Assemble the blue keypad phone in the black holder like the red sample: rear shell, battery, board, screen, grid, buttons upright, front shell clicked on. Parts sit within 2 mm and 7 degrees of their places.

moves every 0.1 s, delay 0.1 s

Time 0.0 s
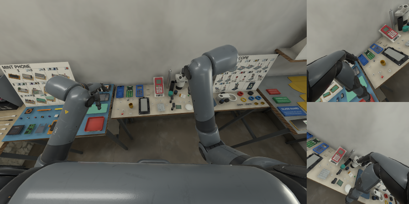C556 R545591343501600500502500600096t517487622i529606624m506607625r482607621e562614269 L431612334500600499498499400096t517513622i529394623m506393625r482393621e405609237

hold
R500497500 L500497500
R500490500e500491501 L500490500e500491501
R500482500e500482500 L500482500e500482500
R500477499e500478501 L500477500e500478501
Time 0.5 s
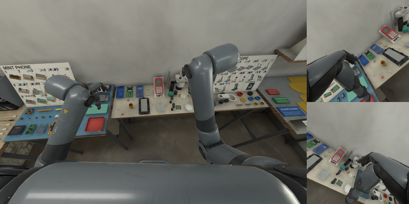C556 R545590343501600500502500600096t517487622i529606624m506607625r482607621e562615269 L431611334500600499498499400096t517513622i529394623m506393625r482393621e405610237

R500477499e499479502 L500477499e500479501
R500480500e500480500 L500480499e500480500
R500487501e501484495 L500487500e501482496
hold
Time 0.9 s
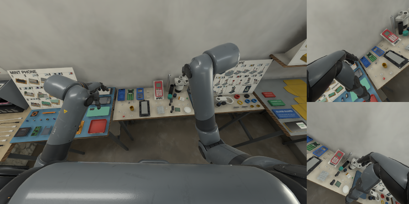C556 R545590343501600500502500600096t517487622i529606624m506607625r482607621e562613270 L431611334500600499498499400096t517513622i529394623m506393625r482393621e405609238

hold
hold
R500499500
hold
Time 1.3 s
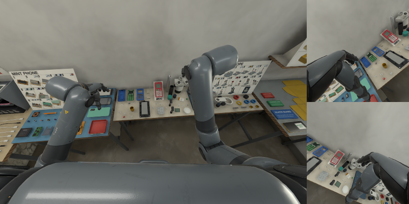C556 R545591343501600500502500600096t517487622i529606623m506607625r482607621e562614269 L431612334500600499498499400096t517513622i529394623m506393625r482393621e405609237

L500497500500501500500
L499490499500504500500
L497486499500509500500
L493486499500516500500
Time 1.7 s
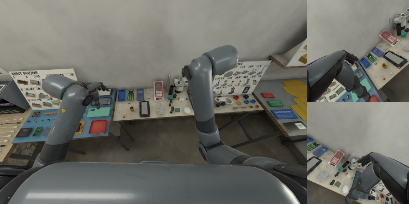C556 R545591343501600500502500600096t517487622i529606623m506607625r482607621e562614269 L431610333500600499495499400096t517513622i529394623m506393625r482393621e404609238

L490487499500523500500
L488487498501527500500
L487487498501529500500
L487487498500529500500
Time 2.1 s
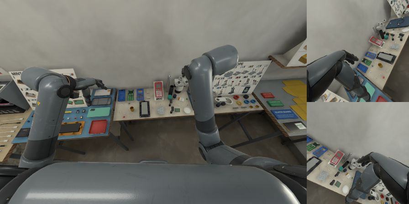C556 R545591343501600500502500600096t517487622i529606623m506607625r482607621e562614269 L426604333500600500459500409096t517513622i529394623m506393625r482393621e400606239

L488487498500528500500
L490489498500525500500
L492492499500519500500
L494494499500513500500
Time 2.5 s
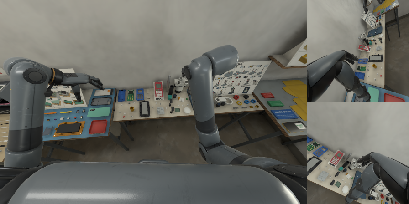C556 R545591343501600500502500600096t517487622i529606623m506607625r482607621e562614269 L421599332500600501426500432096t517513622i529394623m506393625r482393621e395601245

L497496499499507500500e493493504
L499498499499503500500e494495501
Le498498499
hold
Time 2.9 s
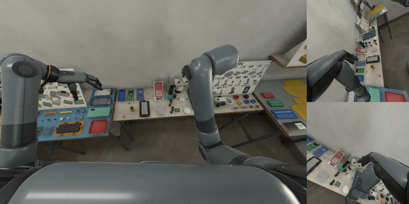C556 R545591343501600500502500600096t517487622i529606623m506607625r482607621e562614269 L420597332500600500420500440096t517513622i529394623m506393625r482393621e393598247

hold
R502504500500495500500e511501497 L500500500
R503508499500489500500e522501492
R506512499500483500500e531500487
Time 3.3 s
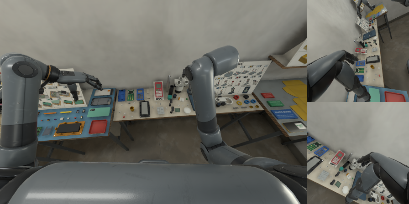C556 R545592343501600500497500600096t517487622i529606623m506607625r482607621e564614268 L420597332500600500420500440096t517513622i529394623m506393625r482393621e393598247

R508516499500478501500e528501483
R509519498500474501500
R508521498500472501500
R508522499500471501500
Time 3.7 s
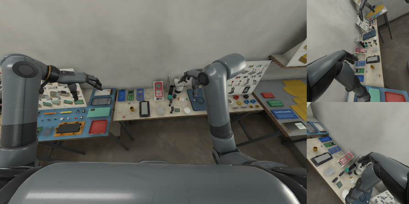C556 R548600342501600500463500593096t517487622i529606623m506607625r482607621e575614262 L420597332500600500420500440096t517513622i529394623m506393625r482393621e393599247

R509522499500471500500
R508519499501475500500
R507517499500480501500
R504515499500488501500
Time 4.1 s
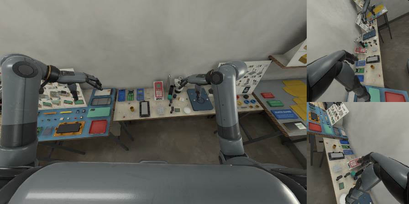C556 R552609342500600500429500570096t517487622i529606623m506607625r482607621e580614257 L420597332500600500420500440096t517513622i529394623m506393625r482393621e393599247

R502512500500495500500
R500507499500498500500
hold
R500500500
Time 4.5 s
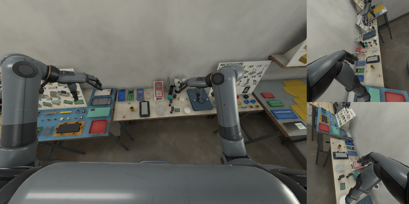C556 R553613342500600500423500564096t517487622i529606623m506607625r482607621e581614256 L420597332500600500420500440096t517513622i529394623m506393625r482393621e393598247

hold
B501500500
B508500503
B522500508
B537500513
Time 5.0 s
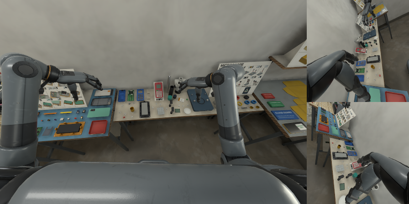C556 R553612342500600501423499564096t517487622i529606623m506607625r482607621e581614256 L420597332500600500420500440096t517513622i529394623m506393625r482393621e393599248

B548501517
B554501519
B555501519
B551501517
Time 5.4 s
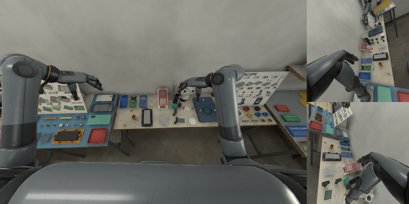C556 R553613341500600500423500564096t517487622i529606623m506607625r482607621e581614251 L420598332500600500420500440096t517513622i529394623m506393625r482393621e393598243

B543501515
B531500510
B515500504
hold
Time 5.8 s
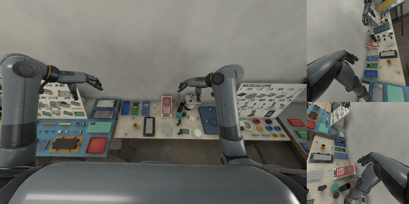C556 R553613341500600500423500564096t517487622i529606623m506607625r482607621e581614253 L420598331500600499420500440096t517513622i529394623m506393625r482393621e393598245

hold
hold
hold
hold
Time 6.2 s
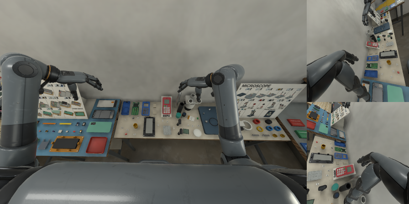C556 R553613342500600500423499564096t517487622i529606623m506607625r482607621e581614257 L420597332500600500420500440096t517513622i529394623m506393625r482393621e393599248

hold
hold
hold
hold
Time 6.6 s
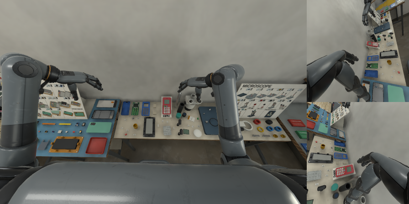C556 R553613342500600500423500564096t517487622i529606623m506607625r482607621e581614255 L420598332500600500420500440096t517513622i529394623m506393625r482393621e393598246

Lr500504501
Lr502523500
Lr505557482
Lr505561457
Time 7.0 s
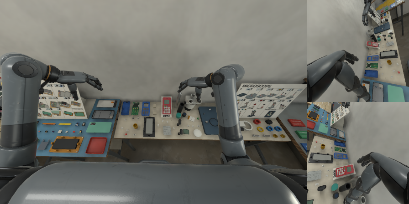C556 R553613342500600500423500564096t517487622i529606623m506607625r482607621e581614255 L420598332500600500420500440096t517513622i529394623m506393625r483407622e393598247

Lr503542450
hold
hold
Lr500500494
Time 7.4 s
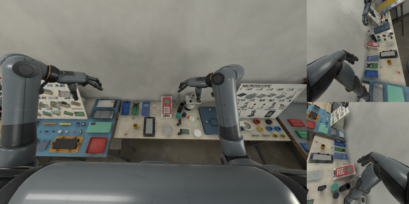C556 R553613342500600500423500564096t517487622i529606623m506607625r482607621e581614256 L420597332500600500420500440096t517513622i529394623m506393625r487461572e393598247

R502501499500501500500 L501502501t500496501i500503501m500504500r500499496
R509503497500503500500 L503510503500503500500i500504501m500505500
R517507496500506500500 L506519507500505500500t500496501m500505500
R526511494500510500500 L510529511500507500500t500495501i499506500m500505500r500500499
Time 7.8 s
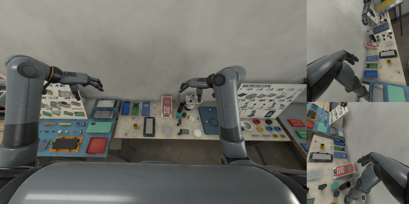C556 R555614341500600500425500566096t517487622i529606623m506607625r482607621e581615254 L421601333500600500418500442096t517509623i529397625m506397625r487460567e393599247

R535514492500513500500 L513538515500510500500t500492501i499506500m500505500
R540516490500515500500 L514544517501511500500m500505500
R542517489500516500500 L515547518501512499500t500495500i499505500m500505500
R543517489500516499500e497503476 L516548518501512499500t500497500i499505500m500505500
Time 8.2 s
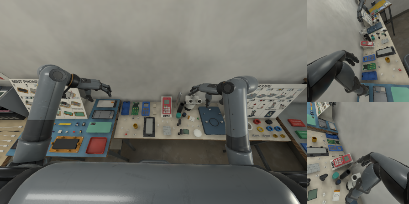C556 R568619338499600500438499578096t517487622i529606623m506607625r482607621e583616244 L425615338500600500412500453083t517502624i528404625m506402625r487460567e395601249

R542517490500516499500 L515548518501512500500t500496500i499505500m500505500
R542518490499516500500 L515548519501512500500t500496500i499505500m500505500
R543519489499516500500 L516548519501512500500t500496500i499505500m500505500
R542520490500515499500 L516548518501512500500t500496500i499505500m500505500
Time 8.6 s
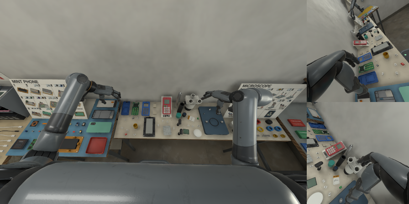C556 R587627333499600500459500591096t517487622i529606623m506607625r482607621e582617234 L432637346501600500405501470073t517498624i528409625m506408624r487460567e400603256

R538522491500514499500 L516548518501512500500t500496500i500505500m500505500
R529523492500511499500 L515548518500512499500t500496500i500505500m500505500
R519522495500507500500 L514546516500511499500t500496500i500505500m500505500
R510518497500504500500 L511541513501509500500t500496500i500505500m500505500
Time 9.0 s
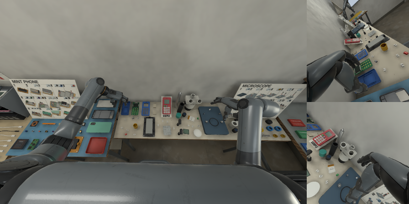C556 R604638328500600500480500598096t517487622i529606623m506607625r482607621e580617228 L439661355502600499400502491061t517493624i527416625m506415625r487460567e407604268

R503511499 L508533509501506500500t500496500i500505500m500505500
R500505499 L504522505501503500500t500496500i500505500m500505500
L502514501t500496500i500505500m500505500
L500506500t500496500i500505500m500505500
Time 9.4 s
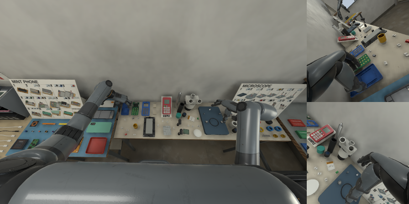C556 R606642328500600500482500598096t517487622i529606623m506607625r482607621e579617226 L442674358502600499400502499051t517489624i526422625m506421625r487460567e415603277

R500500500 Lt499496500i500505500m500505500
Lt499496500i500505500m500505500
Lt500496500i500505500m500505500
Lt500495500i500505500m500505500
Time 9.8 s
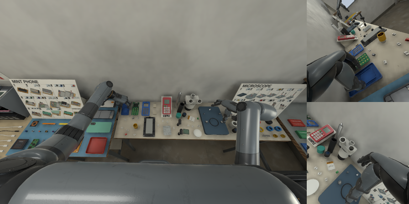C556 R606642328500600500482500598096t517487622i529606623m506607625r482607621e579617226 L442675358502600500400502499040t517484624i526428625m506427625r487460567e416603278

Lt500495500i500505500m500505500
Lt500495500i500505500m500505500
Lt500495500i500505500m500505500
Lt500494500i500505500m500505500
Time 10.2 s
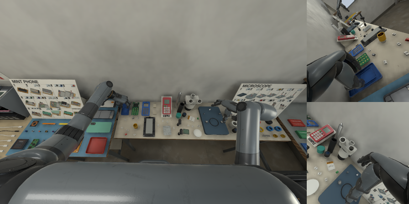C556 R606642328500600500482500598096t517487622i529606623m506607625r482607621e579617226 L442675358502600500400502499029t517479624i525434625m506433625r487460567e415603278

Lt500494500i500505500m500505500
Lt500494500i500505500m500505500
Lt500494500i500505500m500505500
Lt500494500i500505500m500505500
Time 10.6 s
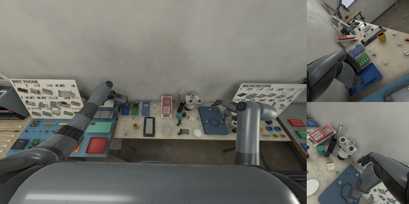C556 R606642328500600500482500598096t517487622i529606623m506607625r482607621e579617226 L442675358502600500400502499016t517472624i525440625m506439625r487460567e415603278

Lt500494500i499505500m500505500
Lt500494500i499506500m500505500
Lt500494500m500505500
Lt500494500m500505500
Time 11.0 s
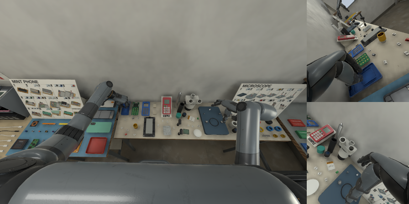C556 R606642328500600500482500598096t517487622i529606623m506607625r482607621e579617226 L442675358502600500400502499003t517465624i524446625m506445625r487460567e415603278

L499501499t500494500
L498503497t500495499i500503499m500502499
L497504496t502484494i499509497m500507496r500500498
L497504497t503479491i499511495m500510495r500500497
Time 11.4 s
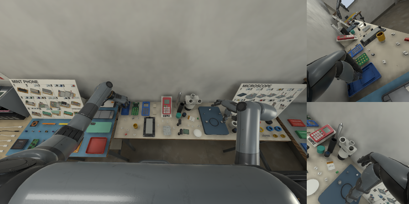C556 R606642328500600500482500598096t517487622i529606623m506607625r482607621e579617226 L442676357502600500400502499000t517460624i524448625m506449624r487460567e415604277

L498504497t505466481i498519491m500516491r500500497
L498504497t506466481i498519490m500515491r500500497
L499505498t506468482r500500497
L500505499t506470483i499518491m500513492r500500497
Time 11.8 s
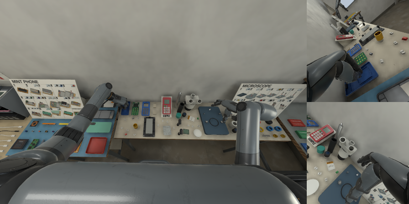C556 R606642328500600500482500598096t517487622i529606623m506607625r482607621e579617226 L441678356502600500400502499000t516456622i524449625m506453623r487460563e415604276

L501506500t505471484m500512492r500500497
L500506500r500500497
L500505500r500499498
L500505500t505470483r500499498
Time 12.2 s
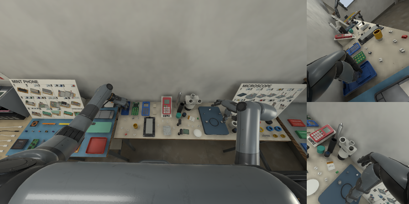C556 R606642328500600500482500598096t517487622i529606623m506607625r482607621e579617226 L441680356502600500400502499000t516456622i524449625m506453623r487460560e416604277

L500506500r500499499
L500506500r500499499
L500505500r500499499
L500500500r500499499
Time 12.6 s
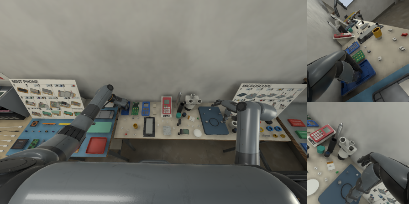C556 R606642328500600500482500598096t517487622i529606623m506607625r482607621e579617226 L441682356502600500400502499000t516455622i524449625m506453623r487458558e417604278

Lt506470483
hold
hold
hold
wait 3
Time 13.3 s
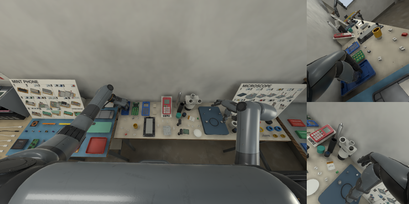C556 R606642328500600500482500598096t517487622i529606623m506607625r482607621e579617227 L441682356502600500400502499000t516455622i524449625m506453623r487458557e417604278

L500501500
hold
L501502500
hold
L502502500
L503502500
L503502500
L503502500
L503502500
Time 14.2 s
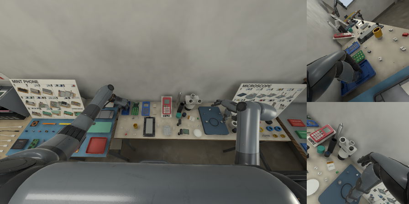C556 R606642328500600500482500598096t517487622i529606623m506607625r482607621e579617227 L442682356502600500400502499000t516455622i524449624m506453623r487458557e417604278

Lm500513492
L502502500
hold
Lm500512492
hold
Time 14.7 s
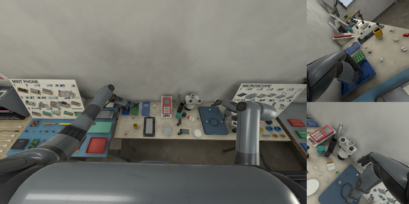C556 R606642328500600500482500598096t517487622i529606623m506607625r482607621e579617227 L442682357502600500400502499000t516455622i524449624m506453623r487458557e418604278

hold
L500497500t505475487i499513494m500508495r500500501
L501493500t502499498i501494500m500489501r500501504
L501492503t500528503i503472502m500473503r500501505
L501493506t500535503i503466500m500463502r500501505
L500496509t500536502i503473500r500500506
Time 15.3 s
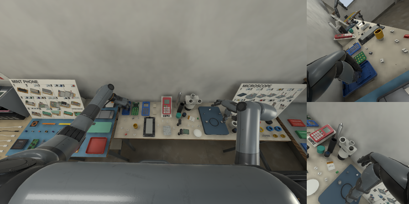C556 R606642328500600500482500598096t517487622i529606623m506607625r482607621e579617226 L443681356502600500400502499000t517455621i524445625m506448623r487458559e417604278

L501498510i501486498m500483499r500501505
L501500507
hold
hold
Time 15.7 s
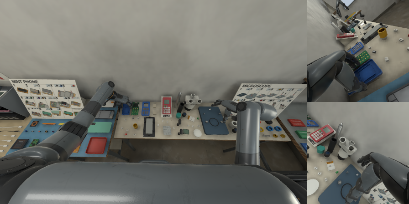C556 R606642328500600500482500598096t517487622i529606623m506607625r482607621e579617226 L443679360502600500400502499063t517493624i527414625m506413625r487460566e419602281

hold
L498499499
L497498499501499501500
hold
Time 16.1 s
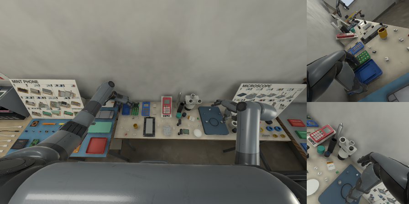C556 R606642328500600500482500598096t517487622i529606623m506607625r482607621e579617226 L443679361502600500400502499065t517494624i527413625m506413625r487460566e418602282

hold
L500500500
hold
hold
L502502502499500499500
